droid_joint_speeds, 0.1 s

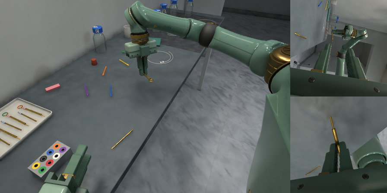R joints 95 55 -62 86 149 -141 -41, 551 -349 108, -12 16 -98, -79 -61 0, 6. L joints 69 38 -55 86 -50 57 -6, 599 56 127, 8 -100 0, 1 0 100, 30. Torso joints 177. Camera 403 254 517, 17 -74 -66, -97 -23 0

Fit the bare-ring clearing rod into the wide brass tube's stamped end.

[0.02, 0.38, -0.16, -0.18, -0.03, -0.07, -1.15, 1.00, 0.00, 0.00, 0.00, 0.00, 0.00, -0.01, 0.00, 0.72, 0.002]
